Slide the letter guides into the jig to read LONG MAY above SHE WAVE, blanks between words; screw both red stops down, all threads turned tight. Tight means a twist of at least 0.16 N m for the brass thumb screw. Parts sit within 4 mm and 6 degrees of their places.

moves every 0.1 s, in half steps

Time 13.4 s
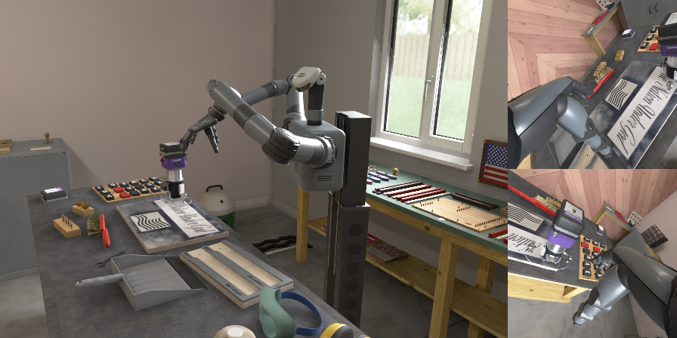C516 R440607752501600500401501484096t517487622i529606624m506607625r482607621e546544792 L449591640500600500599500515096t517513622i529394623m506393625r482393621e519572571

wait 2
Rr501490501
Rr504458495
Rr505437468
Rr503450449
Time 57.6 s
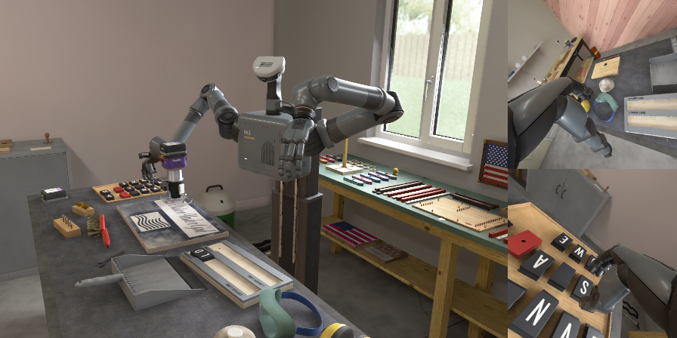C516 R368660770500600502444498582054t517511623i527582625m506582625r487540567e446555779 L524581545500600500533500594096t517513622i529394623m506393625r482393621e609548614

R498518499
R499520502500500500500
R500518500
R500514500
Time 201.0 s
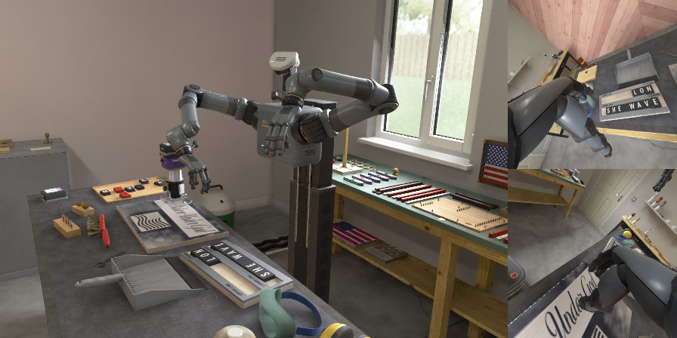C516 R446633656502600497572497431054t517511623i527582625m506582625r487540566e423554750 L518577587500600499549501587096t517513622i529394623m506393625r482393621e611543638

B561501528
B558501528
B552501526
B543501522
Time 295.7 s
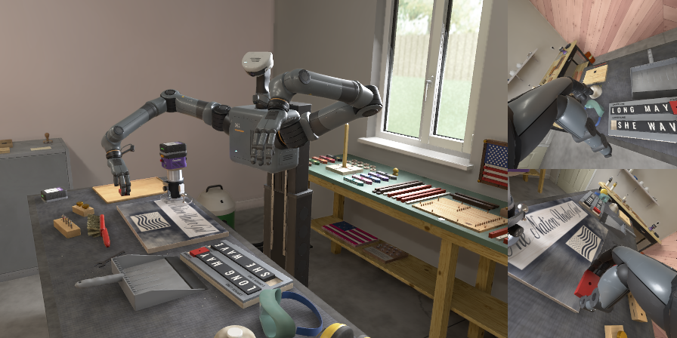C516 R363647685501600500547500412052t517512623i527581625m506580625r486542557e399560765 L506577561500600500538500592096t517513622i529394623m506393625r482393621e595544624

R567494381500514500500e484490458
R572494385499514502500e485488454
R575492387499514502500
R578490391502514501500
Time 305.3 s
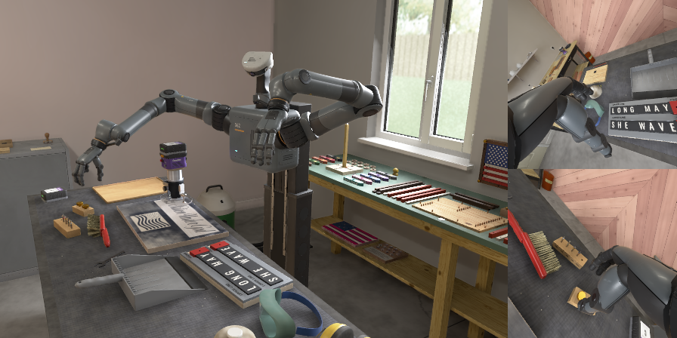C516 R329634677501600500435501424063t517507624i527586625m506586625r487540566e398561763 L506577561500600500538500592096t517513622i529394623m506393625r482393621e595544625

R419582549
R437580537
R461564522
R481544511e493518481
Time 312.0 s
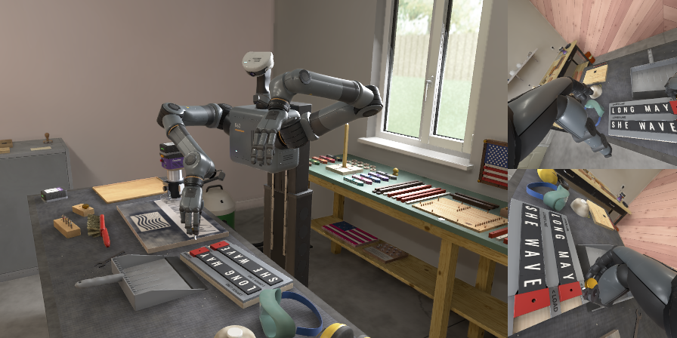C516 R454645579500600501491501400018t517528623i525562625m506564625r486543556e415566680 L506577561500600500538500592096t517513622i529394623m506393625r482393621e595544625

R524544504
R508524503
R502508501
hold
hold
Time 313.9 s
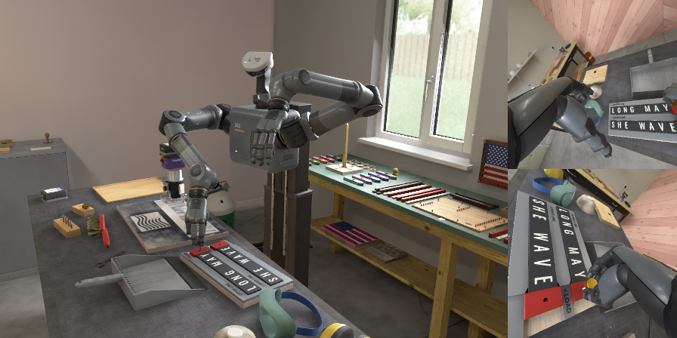C516 R457653579501600500492501400018t517528623i525562625m506564625r486543556e417573678 L506577561500600500538500592096t517513622i529394623m506393625r482393621e595544625

R500484500e499488502
R501490503e499492502
Rt502513497m500493497
R500496500
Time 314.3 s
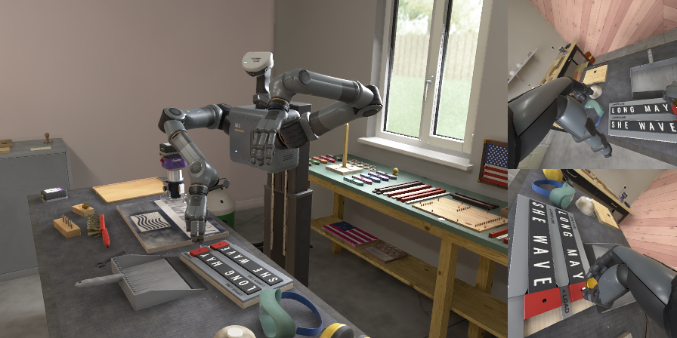C516 R457651579501600500492500400018t517528623i525562625m506564625r486543556e417571678 L506577561500600500538500592096t517513622i529394623m506393625r482393621e595544625

hold
hold
R500500500
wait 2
R500506500
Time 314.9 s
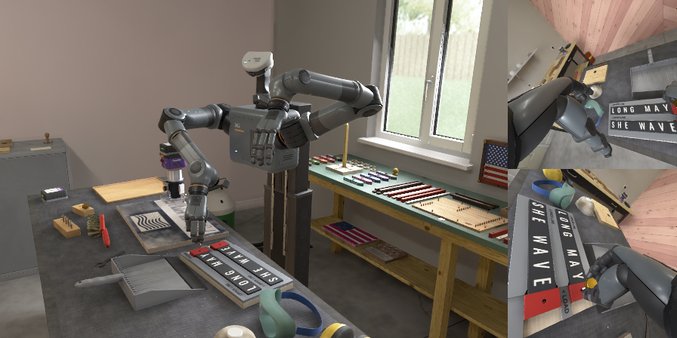C516 R457651579500600500492500400018t517528623i525562625m506563625r486543556e417571678 L506577561500600500538500592096t517513622i529394623m506393625r482393621e595544625

R498512499
R498512499
R498508499
R500506500
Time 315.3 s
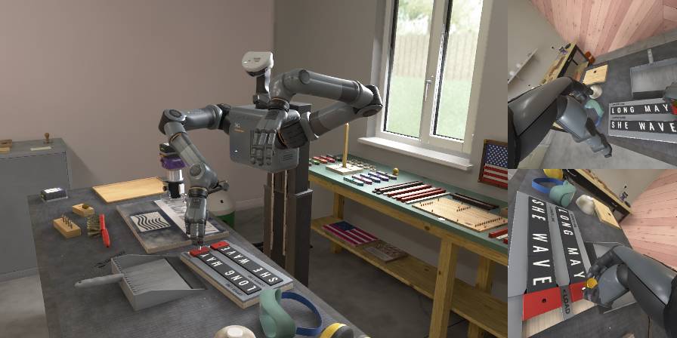C516 R456653578501600500492501400018t517528623i525562625m506563625r486543556e417572678 L506577561500600500538500592096t517513622i529394623m506393625r482393621e595544625

R499506502
R499504502
R500504500
hold
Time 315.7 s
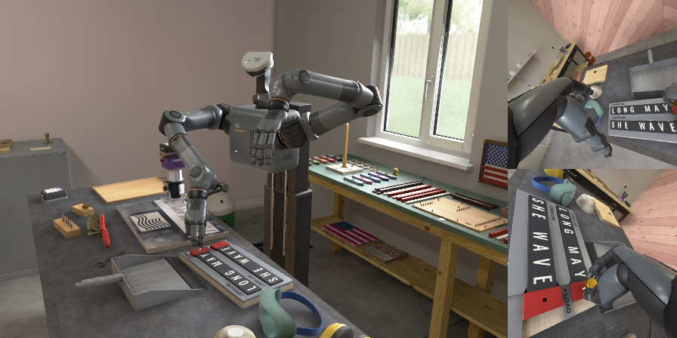C516 R456654579501600500492501400018t517528623i525562625m506563625r486543556e417573678 L506577561500600500538500592096t517513622i529394623m506393625r482393621e595544625

hold
hold
R499506502
R497512501
R499514502
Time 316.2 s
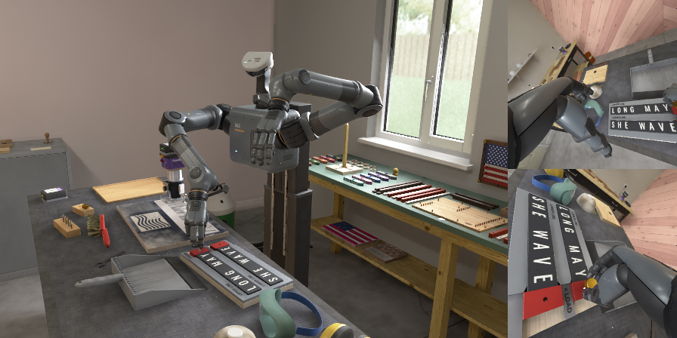C516 R456655579501600500492500400018t517528623i525562625m506563625r486543556e417574678 L506577561500600500538500592096t517513622i529394623m506393625r482393621e595544625

R499514502
R500512500
R500508500
hold
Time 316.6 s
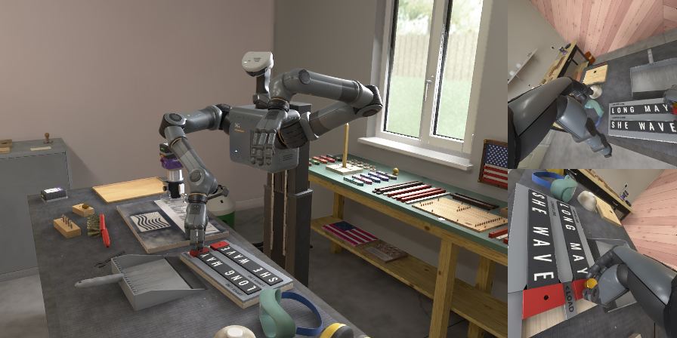C516 R456658579501600500492500400018t517527623i525561625m506563624r486543556e417576678 L506577561500600500538500592096t517513622i529394623m506393625r482393621e595544625

hold
hold
R500502500500518500500
R498502499500540500500e514506490
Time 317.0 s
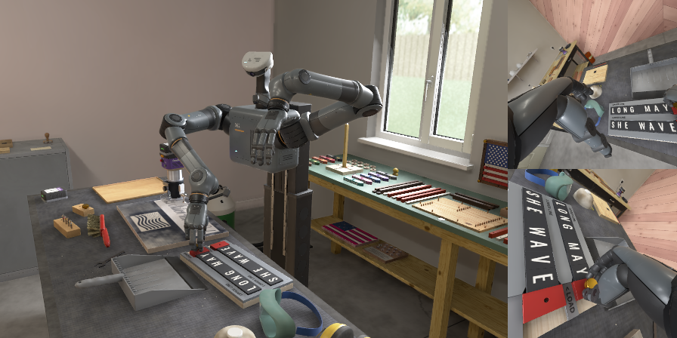C516 R456658579501600500483501402018t517528623i525561625m506563624r486543556e418577678 L506577561500600500538500592096t517513622i529394623m506393625r482393621e595544624

R498502499500558500500
R498502499500568500500
R498502499500572500500
R498500499500570500500e549512470
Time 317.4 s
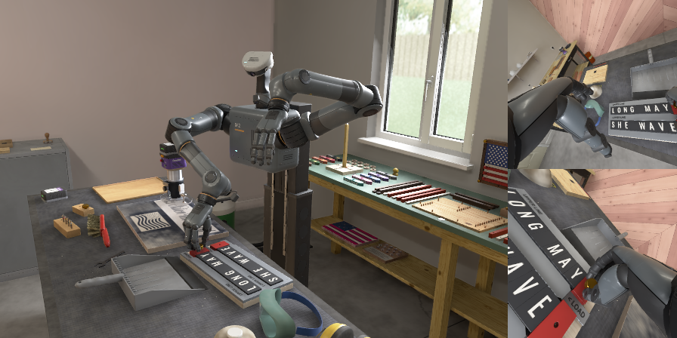C516 R456658578501600500443501418018t517527623i525561625m506563624r486543556e424580673 L506577561500600500538500592096t517513622i529394623m506393625r482393621e595543625

R500500500502560501500
R500500500501546503500
R499500502499526502500
hold
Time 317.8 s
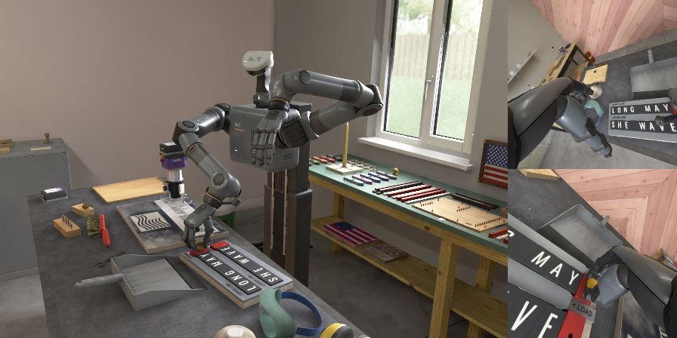C516 R456658578500600500419500442018t517528623i525562625m506563624r486543556e432582669 L506577561500600500538500592096t517513622i529394623m506393625r482393621e595543625

hold
Rt501510498i500495499m500495498
Rt500503499i500498499m500498499
R500502500t500499500i500501500m500501500
Rt500499500i500501500m500501500
Rt500499500i500502500m500502500
Rt500498500i500503500m500503500
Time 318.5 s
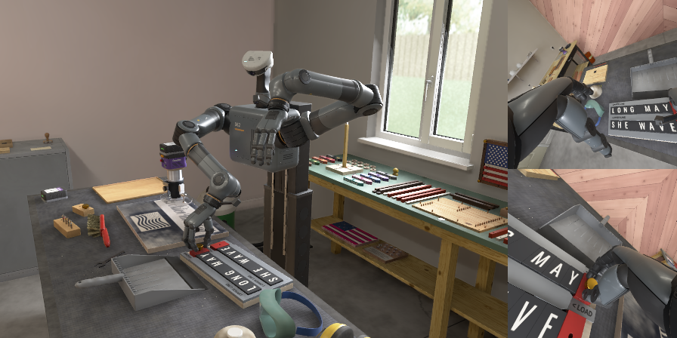C516 R456658578500600500419500442022t517526624i525563625m506565625r486543556e432582669 L506577561500600500538500592096t517513622i529394623m506393625r482393621e595543625

Rt500494500i501507500m500506500r500499502
Rt500490500i501513500m500510500r500499505
Rt500493500i501510500r500499505
Rt500497500r500499506
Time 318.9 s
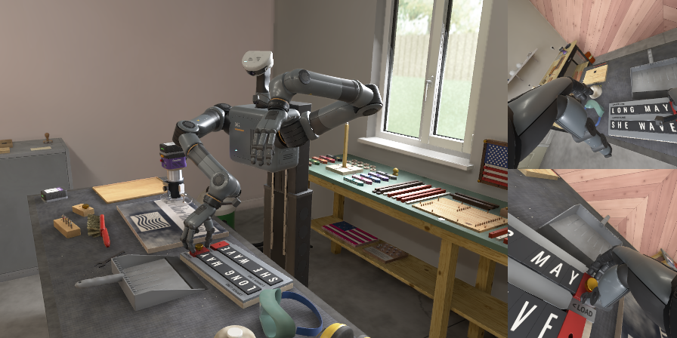C516 R456658578500600500419500442041t517517624i526575625m506575625r487541561e432582669 L506577561500600500538500592096t517513622i529394623m506393625r482393621e595543625

Rr500499505
Rr500499504
R500496500
R500488500r500500501
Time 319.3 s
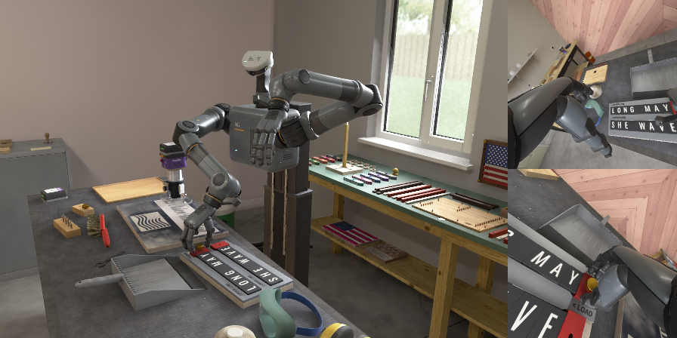C516 R456658578500600500419500442042t517517624i526576625m506576625r487540566e432582669 L506577561500600500538500592096t517513622i529394623m506393625r482393621e595543625

R499476502r500500501
R499468502
R500460500
R497442501e491466499
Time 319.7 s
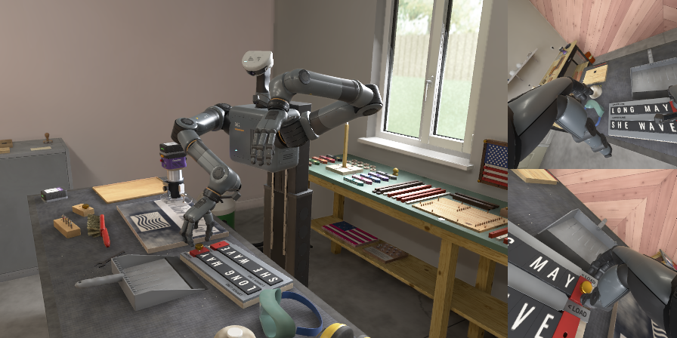C516 R456652578500600500419500442042t517517624i526576625m506576625r487540567e430579670 L506577561500600500538500592096t517513622i529394623m506393625r482393621e595543625

R490424501e484454506
R471412500e477452513
R448410502
R426412503
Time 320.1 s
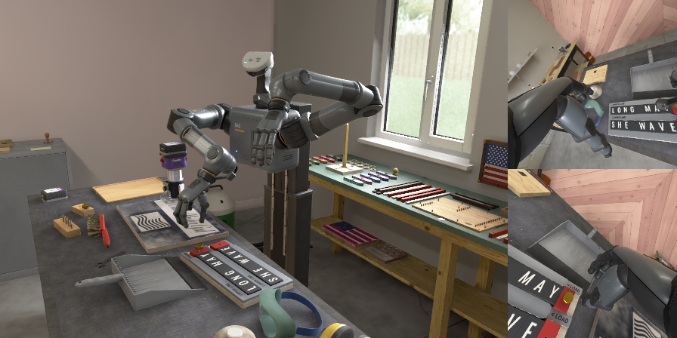C516 R450634578500600500419500442042t517517624i526576625m506576625r487540567e425569672 L506577561500600500538500592096t517513622i529394623m506393625r482393621e595544625

R412410506501498498500
R405412509
R405412513500496500500e458456544
R405414521
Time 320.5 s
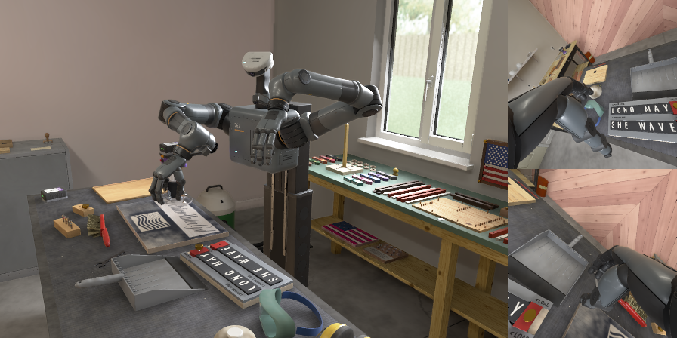C516 R430615580501600500420500440042t517517624i526576625m506576625r487540567e416561681 L506577561500600500538500592096t517513622i529394623m506393625r482393621e595544625

R406416526502496501500
R406420533
R404422540500496500500
R405428549500496500500e465472561
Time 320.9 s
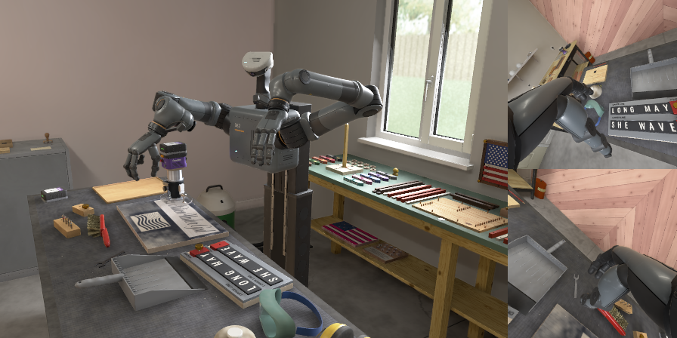C516 R409598586500600500422500438042t517517624i526576625m506576625r487540567e408555692 L506577561500600500538500592096t517513622i529394623m506393625r482393621e595544625

R405434559500496500500e466470569
R409442572500496500500
R412454581500496500500
R416472591500496500500
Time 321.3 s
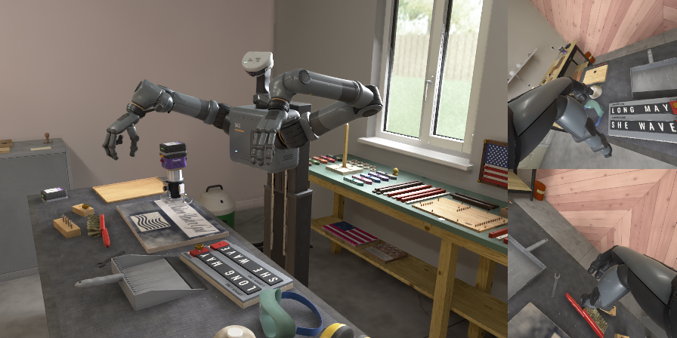C516 R389585601500600500424500436042t517517624i526576625m506576625r487540567e400550708 L506577561500600500538500592096t517513622i529394623m506393625r482393621e595544625

R419488600500496500500
R424508603e476506604
R427524603502498501500e484510600
R429542599503496499500e491516597
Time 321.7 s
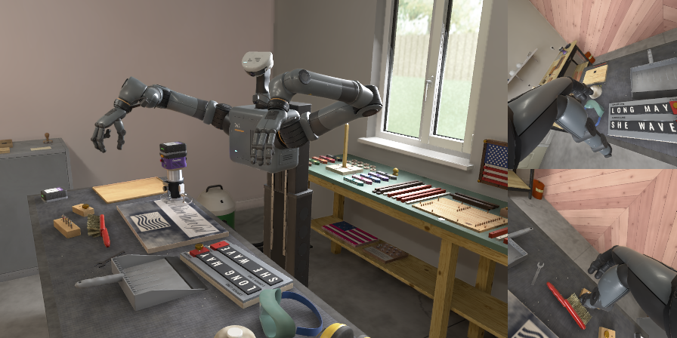C516 R375585620500600500425500434042t517517624i526576625m506576625r487540567e394552730 L506577561500600500538500592096t517513622i529394623m506393625r482393621e595544625

R430552595501496498500e497520592
R431564589e502520583
R432570584500496500500
R432574580
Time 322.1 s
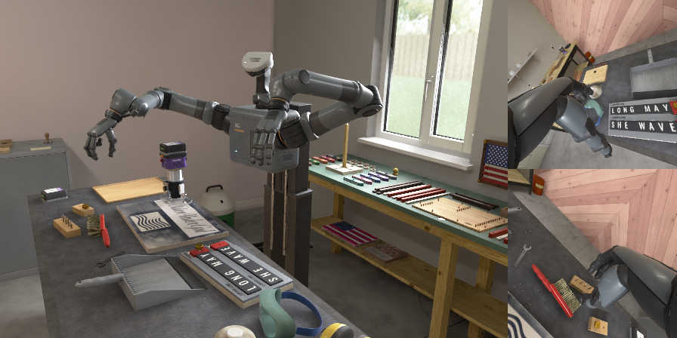C516 R358599642500600500427500432042t517517624i526576625m506576625r487540567e394556749 L506577561500600500538500592096t517513622i529394623m506393625r482393621e595544625

R429576578500496500500
R430578573500494500500
R428582572500492500500
R428588572500492500500
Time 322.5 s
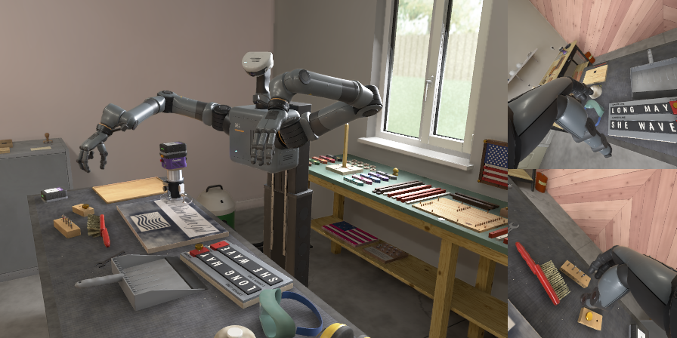C516 R343616658500600500430500428042t517517624i526576625m506576625r487540567e396562759 L506577561500600500538500592096t517513622i529394623m506393625r482393621e595544625

R431594572500492500500e504518519
R434604567500492500500e501522510
R437612562500494500500e496530499
R451610549502494501500
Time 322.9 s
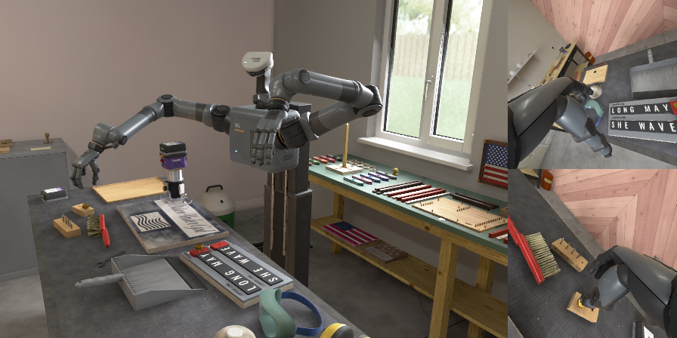C516 R329638673501600500434501424042t517517624i526576625m506576625r487540567e396567761 L506577561500600500538500592096t517513622i529394623m506393625r482393621e595544625

R464596536
R481566521499498502500
R492538509
R499514502
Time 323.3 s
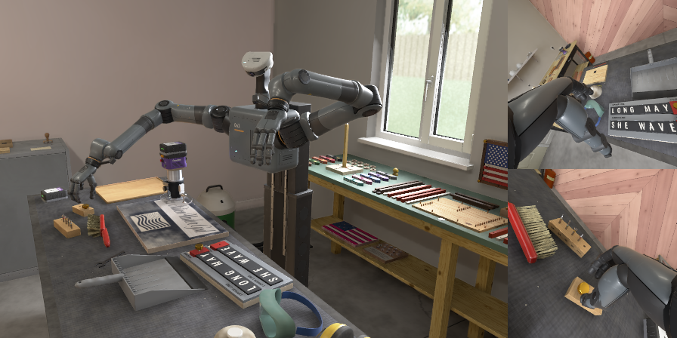C516 R323653678500600500436500423042t517517624i526576625m506576625r487540567e395573759 L506577561500600500538500592096t517513622i529394623m506393625r482393621e595544625

hold
R500500500
hold
hold
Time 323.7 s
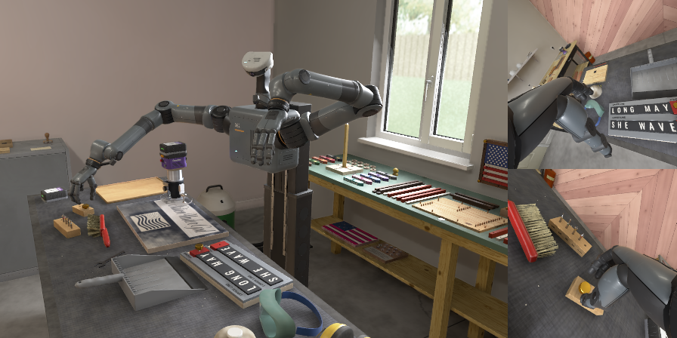C516 R323654678500600500436500423042t517517624i526576625m506576625r487540567e395573759 L506577561500600500538500592096t517513622i529394623m506393625r482393621e595544625

hold
hold
R502504501t500501500i500499500m500499500
R500510500
R500516500
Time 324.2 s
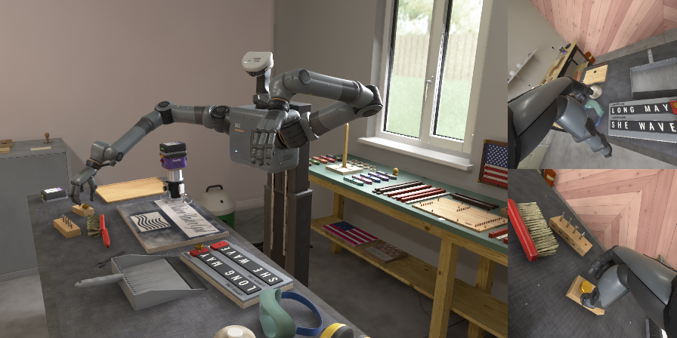C516 R323655678500600500436500423041t517518624i526576625m506575625r487540567e395574759 L506577561500600500538500592096t517513622i529394623m506393625r482393621e595544625

R500518500
R501522498
R501520498
R500514500
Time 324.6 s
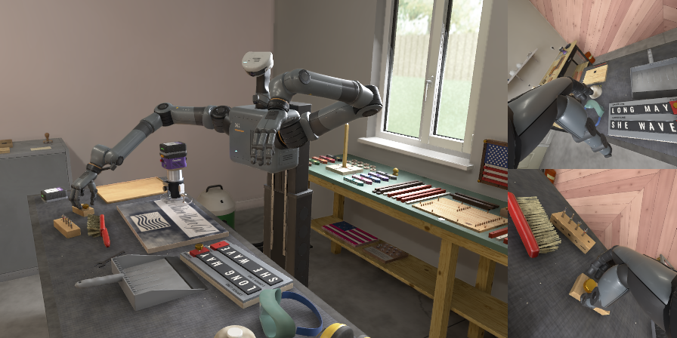C516 R323660678500600500436500423041t517518624i526576625m506575625r487540567e394576758 L506577561500600500538500592096t517513622i529394623m506393625r482393621e595544625

R499508502
hold
R502502501
hold
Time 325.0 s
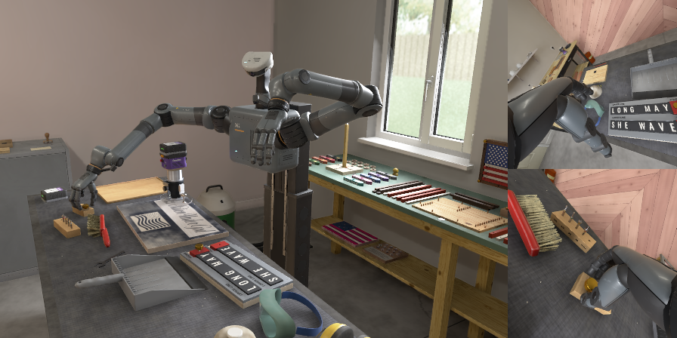C516 R324660678500600500436500423041t517518624i526576625m506575625r487540567e394576757 L506577561500600500538500592096t517513622i529394623m506393625r482393621e595544625

R500500500
Rt500503500i500496500m500497500
Rt500508500i499491500m500492500
Rt500512500i499487500m500488500
Rt500511500i499493500m500489500
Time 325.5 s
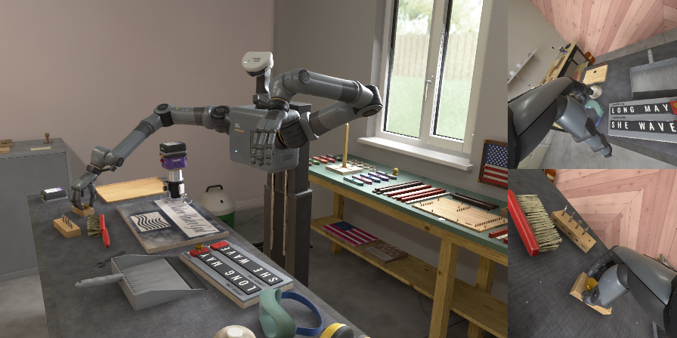C516 R323660678500600500436500423030t517523624i526569625m506570625r487540567e394576757 L506577561500600500538500592096t517513622i529394623m506393625r482393621e595544625

Rt500504500i499494500m500495500
Rt500501499i500497499m500499499
Rt500506498i500495498m500497498r500500498
Rt501512497i500494498m500495498r500500497
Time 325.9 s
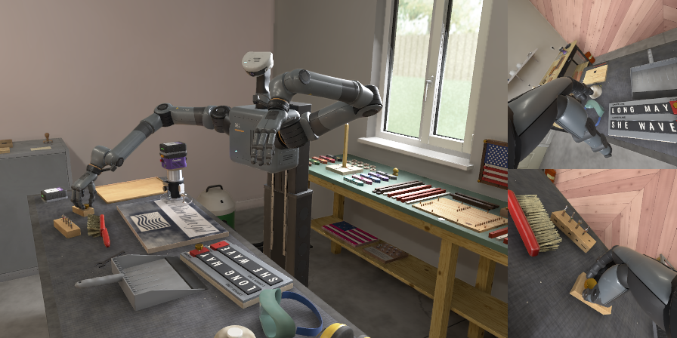C516 R323660678500600500436500423021t517526624i525563625m506564625r487540567e394576757 L506577561500600500538500592096t517513622i529394623m506393625r482393621e595544625

R500498500t501511497m500496498r500500497
R500490500t501508498i500496499m500497499r500500497
R500478500r500500497
R500464500r500500497
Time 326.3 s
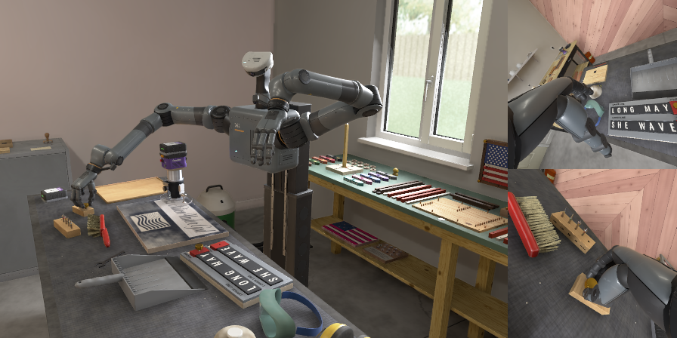C516 R323659678500600500436500423019t517528623i525563625m506564624r487540562e394575758 L506577561500600500538500592096t517513622i529394623m506393625r482393621e595544625

R502452501r500500497
R506432499
R512412496r500501497e509458516
R537404488
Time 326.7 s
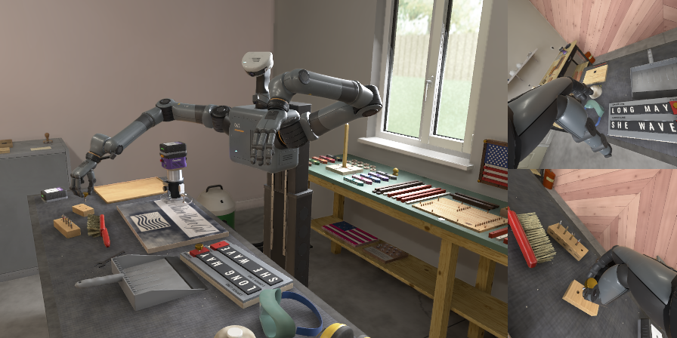C516 R324645677500600500436500423019t517528623i525563625m506564625r487540559e396569761 L506577561500600500538500592096t517513622i529394623m506393625r482393621e595544624

R564406483501500498500
R590410476t501510497i500495498m500496498r500501499
R606412470t501511497i500494498m500495498
R618414468r500502499
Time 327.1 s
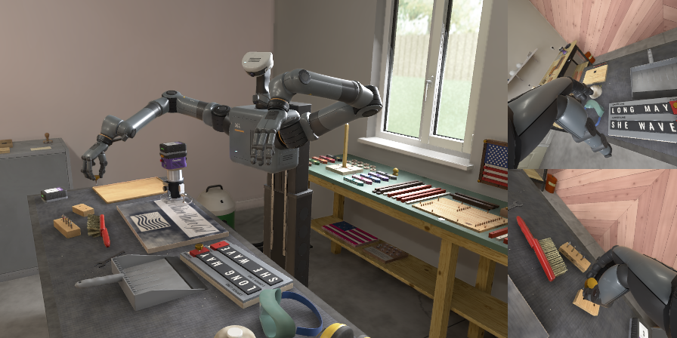C516 R342625673500600500436500423019t517528623i525563624m506564624r487542557e401561769 L506577561500600500538500592096t517513622i529394623m506393625r482393621e595544624

R619416466
R621416463
R621418463
R621420463
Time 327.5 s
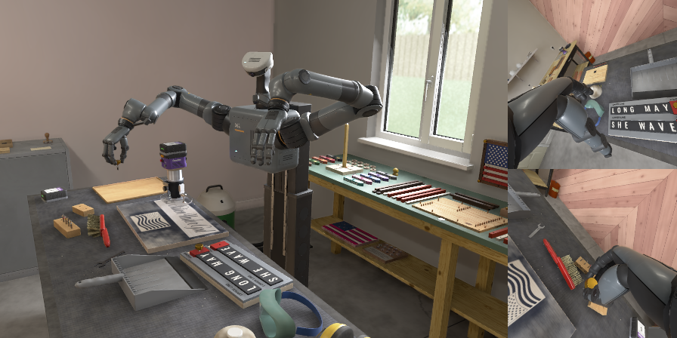C516 R367607665500600500436500423019t517528623i525563624m506564624r486543556e405556773 L506577561500600500538500592096t517513622i529394623m506393625r482393621e595544624

R621422463
R623424459e491476474
R624426458
R627430457
